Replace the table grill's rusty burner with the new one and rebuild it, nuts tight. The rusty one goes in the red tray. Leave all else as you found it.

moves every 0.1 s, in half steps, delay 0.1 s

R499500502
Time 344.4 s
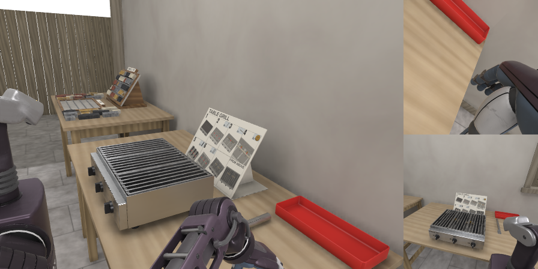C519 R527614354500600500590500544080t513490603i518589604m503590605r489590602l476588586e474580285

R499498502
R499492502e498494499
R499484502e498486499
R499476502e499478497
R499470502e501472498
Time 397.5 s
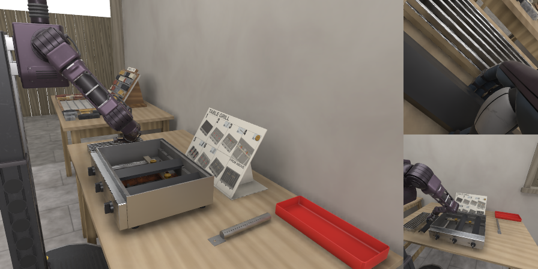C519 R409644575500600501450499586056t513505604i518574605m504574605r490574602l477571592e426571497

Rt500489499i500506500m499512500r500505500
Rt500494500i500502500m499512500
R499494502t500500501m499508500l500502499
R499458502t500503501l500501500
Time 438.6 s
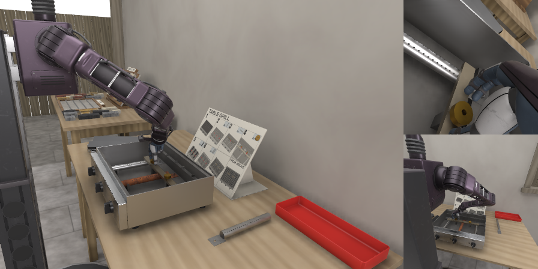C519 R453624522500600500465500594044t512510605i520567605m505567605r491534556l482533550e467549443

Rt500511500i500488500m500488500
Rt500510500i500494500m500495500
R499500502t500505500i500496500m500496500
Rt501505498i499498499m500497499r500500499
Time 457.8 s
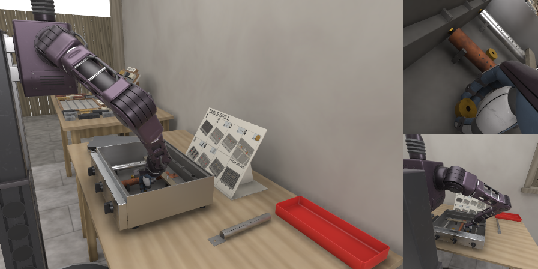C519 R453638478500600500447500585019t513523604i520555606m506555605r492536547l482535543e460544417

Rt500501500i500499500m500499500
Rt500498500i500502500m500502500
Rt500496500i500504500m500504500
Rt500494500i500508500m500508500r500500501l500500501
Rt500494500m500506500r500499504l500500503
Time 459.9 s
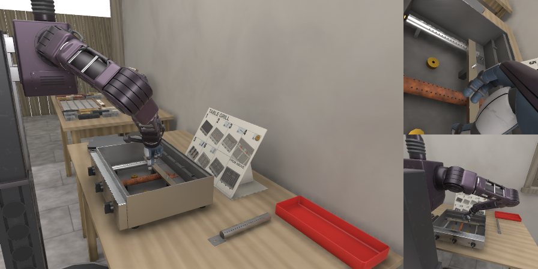C519 R456613487500600499495501600036t512515604i520564606m506563605r492534555l482533550e459534408

R508498526500540500500
R508498526500540500500
R508498526500542500500
R508498526501542498500
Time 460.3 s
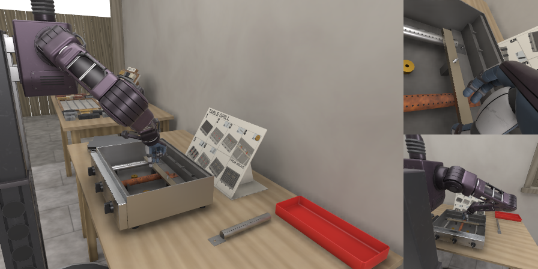C519 R458613492500600499524501597036t512515604i520564606m506563605r492534555l482533550e456541409

R508500526501540498500
R506500528500540500500
R506498528500540500500
R508498526500540500500
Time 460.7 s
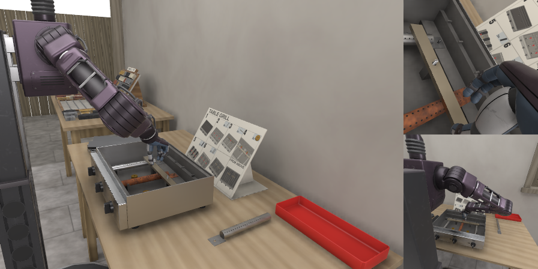C519 R460613497500600500551500586036t512515604i520564606m506563605r492534555l482533550e454549413

R507500523498540499500
R505504522498540499500
R502520520500538500500m500501500
R503546518501536498500
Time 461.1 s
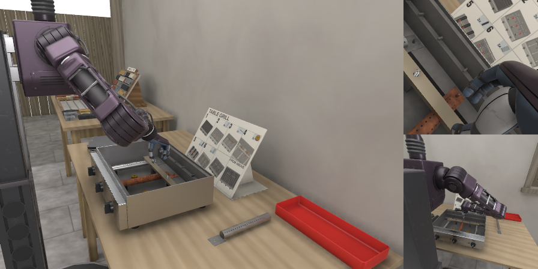C519 R462613502499600500574501568036t512515604i520564606m506563605r492534555l482533550e452557419

R503564514498530499500e477542533
R500568507498518499500e480530525
R499552502
R497526501501502498500
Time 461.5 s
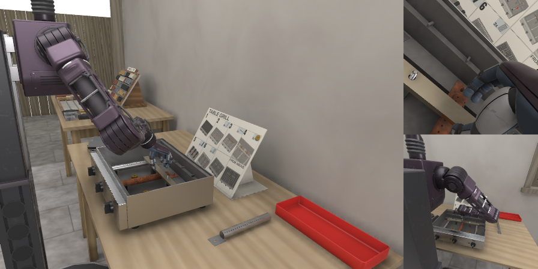C519 R463624504499600500586501551036t512515604i520564606m506564605r492534555l482533550e448565426

R499506502
R499502502500500500500
Rt501505500i500494499m500496500
hold
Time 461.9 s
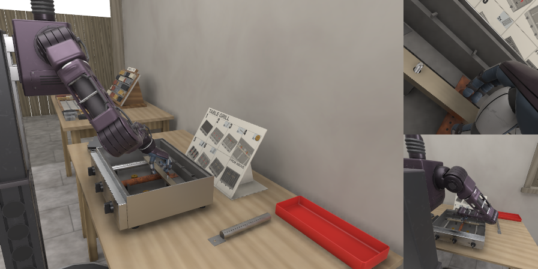C519 R462628504500600500586500550036t512515604i520564606m506564605r492534555l482533550e447567426

Ri500494500m500496500
Rt501505500i500496500m500496500
Ri500496500m500496500
Rt501500500i499500500m500496500
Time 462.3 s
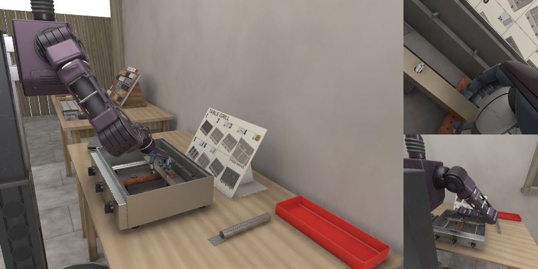C519 R462628504499600500586501550029t512517605i520558605m506560605r492534555l482533550e447566427

Rm500496500
Ri500501500m500496500
Rt501502500i500499500m499500500
Rt501510498i500495499m499497499l500500499
Rt502519496i499491498m499493497r500500498l501500498
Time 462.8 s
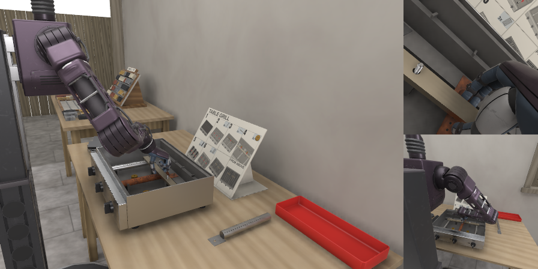C519 R462628504499600500586501550027t512517604i520557605m505556605r492534555l482533550e447566427

Rt502524493i499489497m500490496
Rt502519494r500500497l501500498
Rt502520494i499489497m500490496l501500498
Rr500500498
Rr500500498l500500498
Rr500500498l500500498
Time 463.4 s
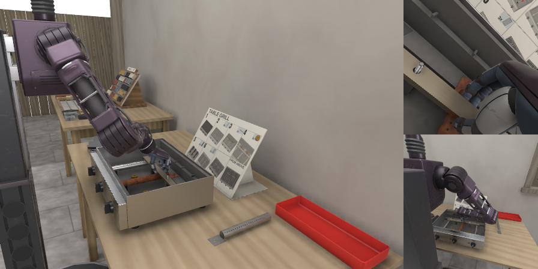C519 R462628504500600500586500550019t513523604i520554605m505554605r492534551l483533547e447567427

hold
Rr500500498l500500498
R500498500
R500486500
R499470502
R499454502r500501499l500501499
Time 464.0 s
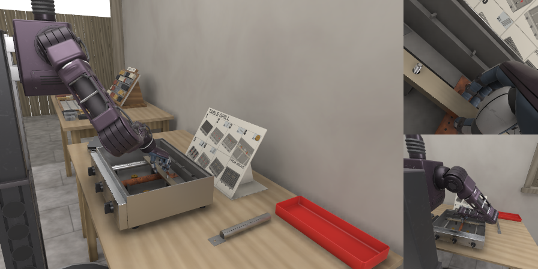C519 R463626504499600500586501550019t513523604i520554605m506554605r492533549l482533544e447566426

R499440502
R499426502
R498418503500498500500e526474495
R491432506500490500500r499501499l500501500e525474497
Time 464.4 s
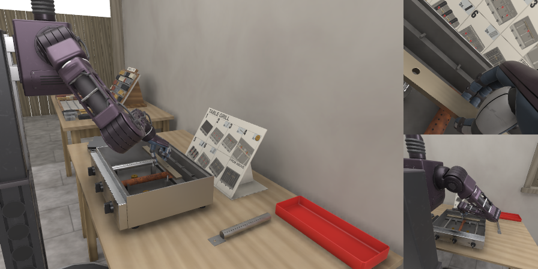C519 R463613504500600500586500550019t513523604i521554605m506554605r492534548l482534543e450563425

R488454509500480500500
R483478513500470500500
R481492516500464500500
R480498518500462500500
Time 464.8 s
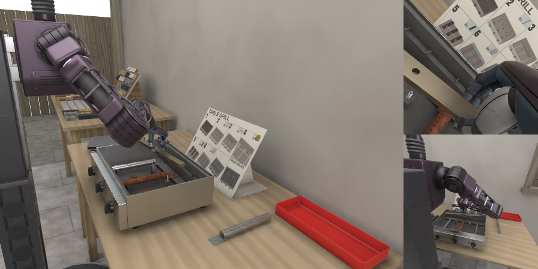C519 R460605506500600500575500566019t513523604i521554605m506554605r491535547l482534543e454558424

R480498518500462500500
R479498515500462500500
R479498515500462500500
R479500515500462500500
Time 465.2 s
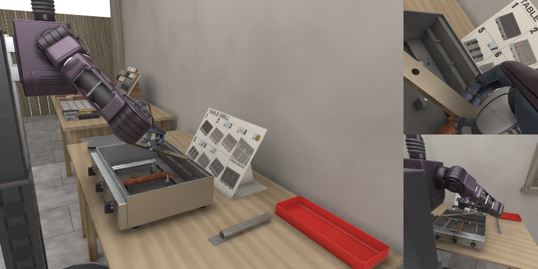C519 R456605509500600500557500582019t513523604i521554605m506554605r491535547l482535543e456556424

R481498516500462500500
R478498517500462500500
R478498517500462500500
R478498517500462500500
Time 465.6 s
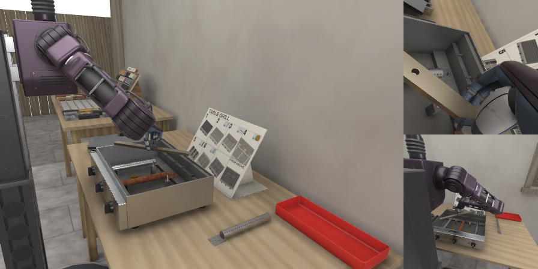C519 R452605512500600500533500594019t513523604i521554605m506554605r491535547l482535543e458554424

R481498516500464500500t503520493i498489496r500501499e521480515
R479498515499464502500
R479498515499462502500
R478498517500462500500
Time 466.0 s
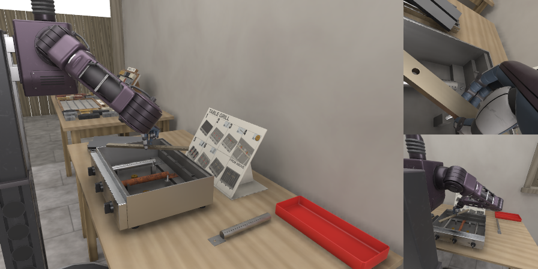C519 R448605515500600499507501600019t513523604i520554605m506554605r491536547l482535543e462550428

R480498518500462500500
R480498518500462500500
R480498518500462500500
R479498515500464500500
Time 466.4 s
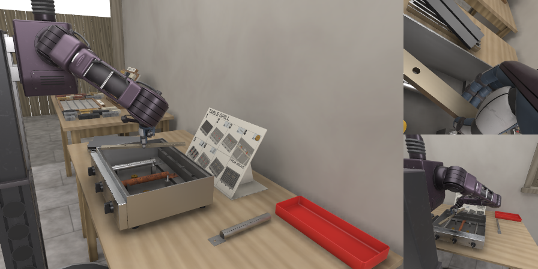C519 R444605519500600500479500598019t513523604i520554605m506554605r491536547l482535543e466547433

R479498515500464500500
R479504515500464500500
R480512513500468500500
R488526509500480500500
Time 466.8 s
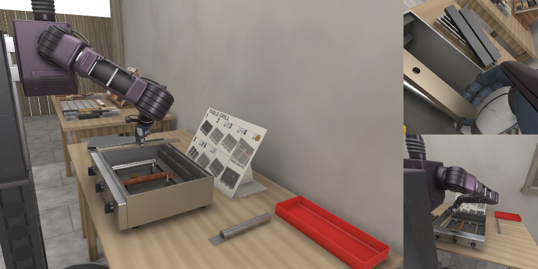C519 R440606522501600500455500589019t513523604i520554605m506554605r491536547l482535543e469545439

R495536504500492500500
R496526500
R497508501
hold
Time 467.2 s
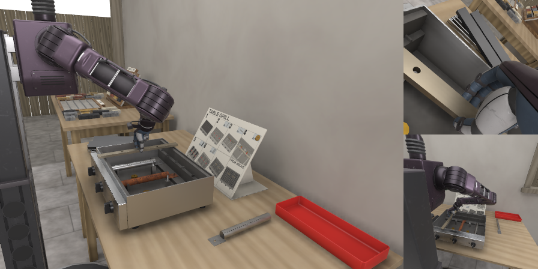C519 R439612522500600500449500586019t513523604i520554605m506554605r491536547l482535543e468547443

hold
R497500501t501510497i499494498m500495498
Rt501500500i500499500m500499500
Rt500498500i500502500m500502500
Rt500496500i500504500m500504500
Rt500493500i500510500m500509500r500500501l500500501
Rr500498505l500499503
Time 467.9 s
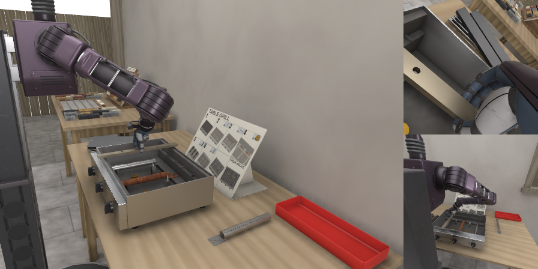C519 R439612522500600500450500586024t513520604i520556605m506556605r491536547l482535543e468547443

R499500502t499496500i500506500r500499504
Rt499499500r500498504l501499505
R501482494r500499504
R507452481r500500504l501499503
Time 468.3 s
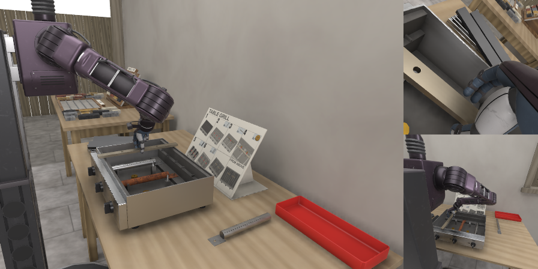C519 R439612522500600500450500586037t513514604i520564605m506564605r491534551l482533547e468547443

R518446455l500500501e512452451
R532468426l500500501
R538494408r500500501
R541508403
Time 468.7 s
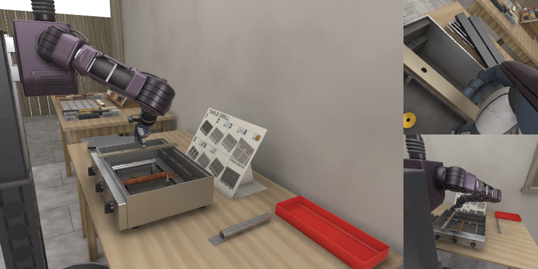C519 R443603514501600500450500586037t513514604i520565605m506564605r492534555l482533549e470539433

R531532423
R520568456
R508596484
R502608497
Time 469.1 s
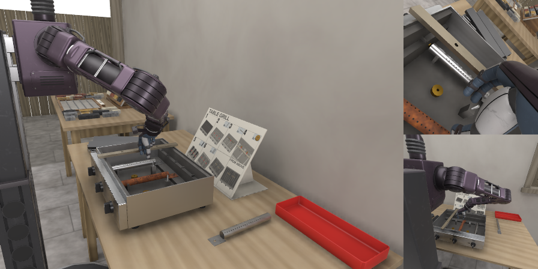C519 R450613497500600500450500586037t513514604i520565605m506564605r492534555l482533550e465539422

R500596500
R497578501
R497550501
R497522501
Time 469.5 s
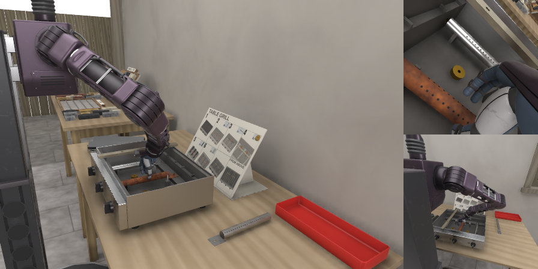C519 R450630497500600500450500586037t513514604i520565605m506564605r492534555l482533550e463546426

hold
hold
Rt500505500i500495500m500495500
hold
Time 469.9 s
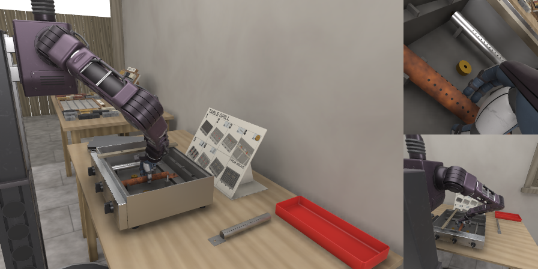C519 R450633497500600500450500586037t513514604i520565605m506564605r492534555l482533550e463548427

Ri500495500m500495500
Rt500504500i500495500m500495500
Ri500495500m500495500
Rt500503500i500495500m500495500
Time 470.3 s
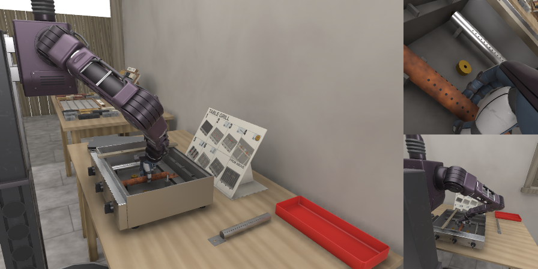C519 R450633497500600500450500586026t513519604i520559605m506558605r492534555l482533550e463548427

Rt500504500i499495500m500501500
Ri499498499m499498499
Rt501512497i499494498m499494497r500500498l500500498
Rt502520494i499490497m499490496
Rt502521493i499489497m500489496r500500497l501500498
Rt502521493i498488496m500488496l501501498
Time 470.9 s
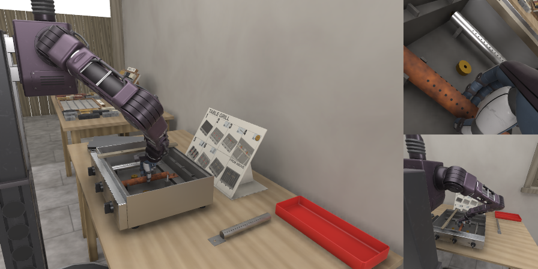C519 R450633497500600500450500586020t513523604i520555605m505555605r492534554l482533548e463548427

Rr500500498
Rm499489496r500500498l500500498
Rr500500498l500500498
R499496502
R499482502r500500498l500500498e507484497
R499462502
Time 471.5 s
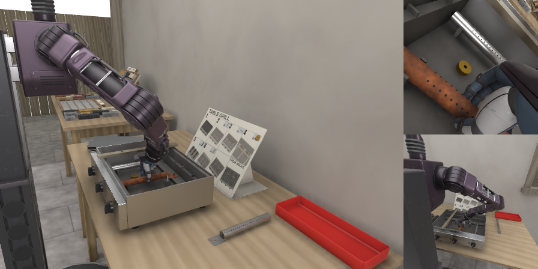C519 R450633497500600500450500586019t513522604i520555605m505555605r492534550l482534545e463548427

R500436500
R497414501r500501498l500501499
R497404501
R497404501
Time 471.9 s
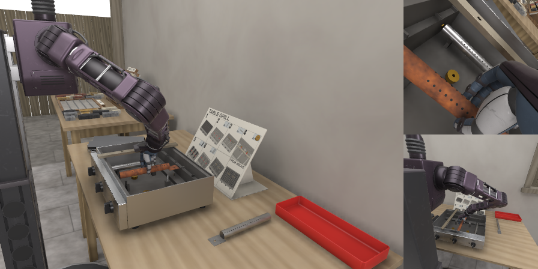C519 R450621497501600500450500586019t513522604i520555605m505555605r492534549l482534544e465541423

R499404502
R498408503
R498442503
R497478501
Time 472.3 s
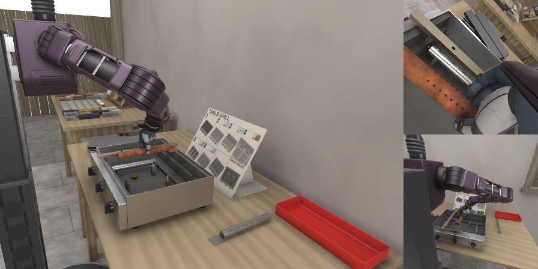C519 R450601497501600500450500586019t513522604i520555605m505555605r492535547l482535543e465532417

R499496502
hold
hold
hold
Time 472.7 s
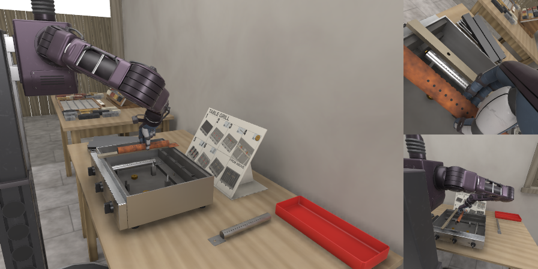C519 R450599497501600500450500586019t513522604i520555605m505555605r492535547l482535543e465531417

Rt501522492i499489497r500501499l500501499
B501496500
B503490500
B506483500
B509476500
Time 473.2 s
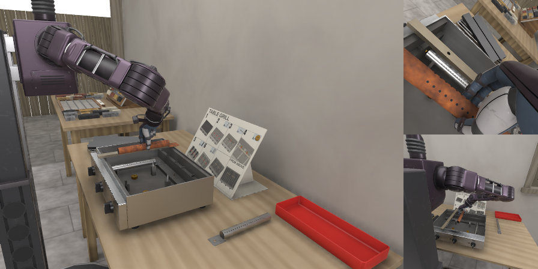C519 R451599496501600500450501586019t512523604i520555605m505555605r492536547l481535542e467531416

B511469500
B512463500
B514457500
B516452500
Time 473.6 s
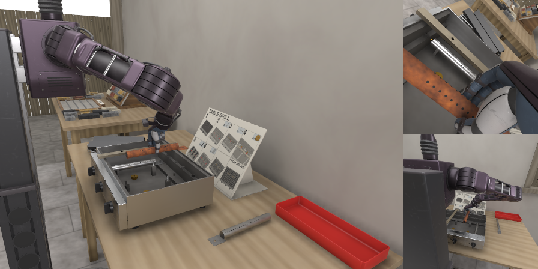C519 R464599485501600500450500586019t512523604i520555605m505555605r492536547l481536542e481531403

B518448500
B519445500
R499500502 B519443500
B520441500
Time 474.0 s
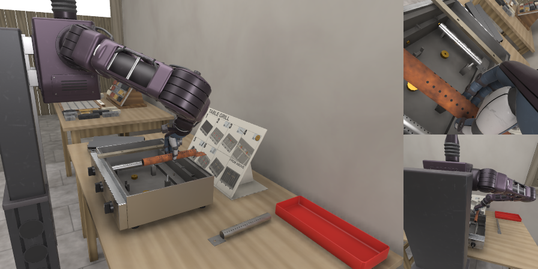C519 R480599471501600500450500586019t512523604i520554605m505555605r492536547l481536542e495531391

B520440500
B520440500
B520441500
B520442500
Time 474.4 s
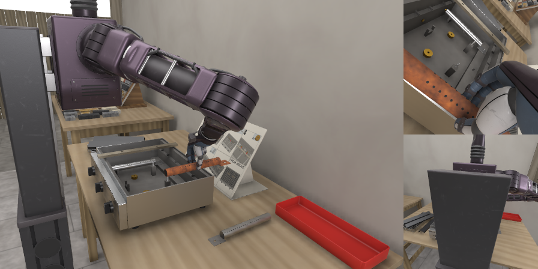C519 R501599453500600500450500586019t512523604i520554605m505555605r492536547l481536542e516531373

B519445500
B518448500
B516452500
B515456500
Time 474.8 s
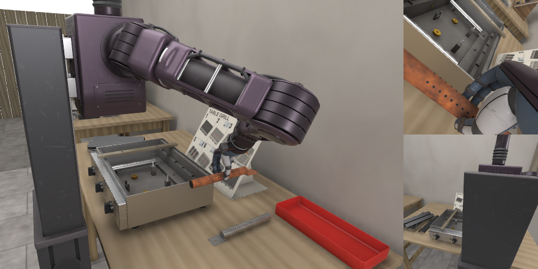C519 R521599437500600500450500586019t512523604i520554605m505555605r492536547l481536542e535531357

B513463500
B511468500
B508476500
B506483500
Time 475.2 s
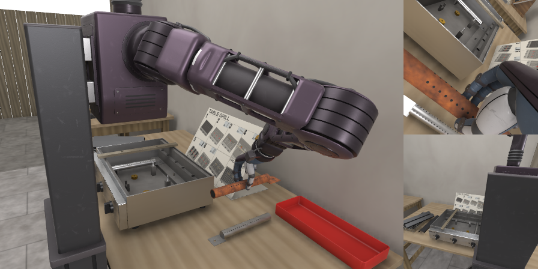C519 R534599425500600500450500586019t512523604i520554605m505555605r492536547l481536542e549531345

Rt503521493 B504489500
hold
hold
hold
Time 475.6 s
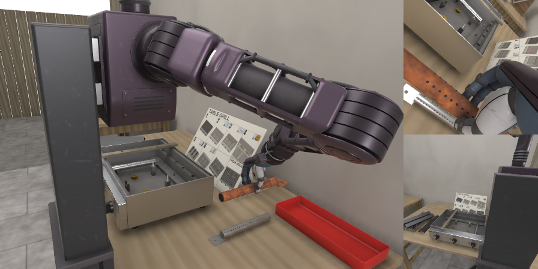C519 R538599421500600500450500586019t512522604i520554605m505555605r492536547l481536542e553531342

hold
hold
hold
hold
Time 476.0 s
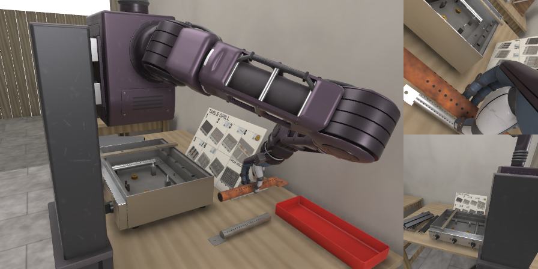C519 R538599422501600500450500586019t512522604i520555605m505555605r492536547l481536542e553531341

hold
R522500506500516500500
R546502512500532500500
R557504514500540500500
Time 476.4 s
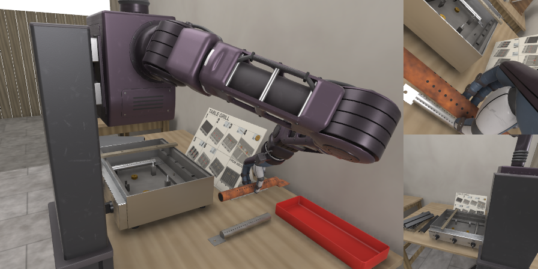C519 R540599422500600500453500588019t512522604i520555605m505555605r492536547l481536542e553531341

R557504514500540500500
R557504514500540500500
R557504514501540498500
R557504514501540498500
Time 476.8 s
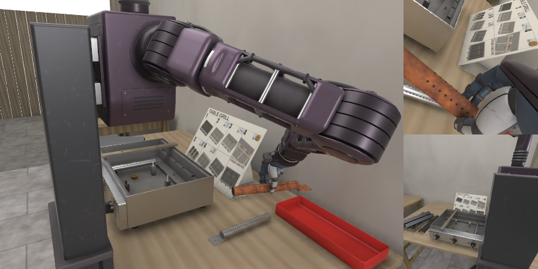C519 R553600425500600500483500599019t512522604i520555605m505555605r492536547l481536542e553532342

R557504514500538500500
R559504515498540499500
R559504515498540499500
R557502514501540498500
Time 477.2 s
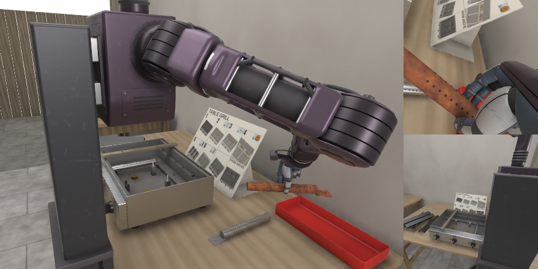C519 R564601427500600500508500600019t512522604i520555605m505555605r492536547l481536542e554534343

R557502514501540498500
R557504514500540500500
R558504517498540499500
R556504516499540497500
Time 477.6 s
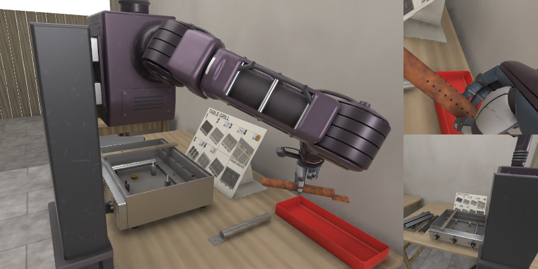C519 R577602430499600500535500593019t512522604i520555605m505555605r492536547l481536542e554537347

R554504515501540498500
R553506514500540500500e507512530
R551512513500540500500
R544522513499540497500
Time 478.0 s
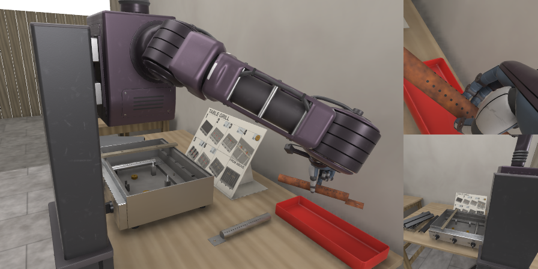C519 R588604433499600500561501580019t512522604i520555605m505555605r492536547l481536542e555540353

R534534514499540497500
R525544513498540499500
R517550511500536500500
R507534507501524498500
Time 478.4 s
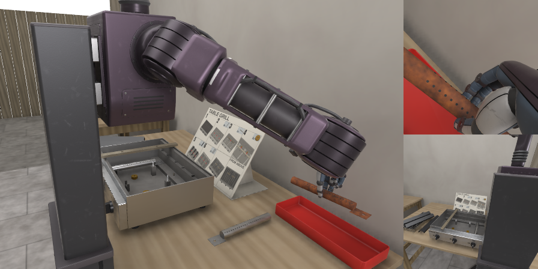C519 R597610436499600500581501559019t512522604i520555605m505555605r492536547l481536542e555546361

R501512503
R497500501
Ri498488496m500490496
hold
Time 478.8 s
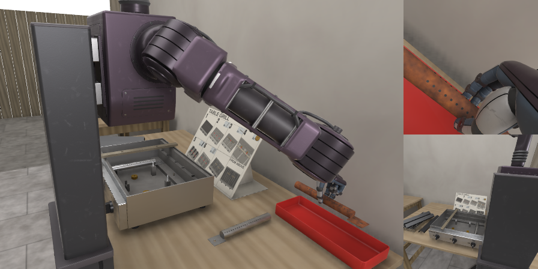C519 R598615436500600501587500550019t512522604i520555605m505555605r492536547l481536542e554550364

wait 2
R496496502
hold
R497496501
hold
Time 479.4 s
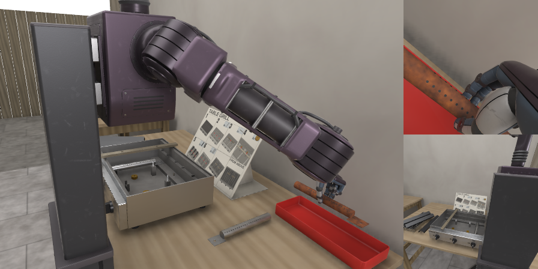C519 R598615436500600500586500550019t512522604i520554605m506555605r492536547l481536542e554550365

hold
R507540507
R518582513
R513608513
R505604508
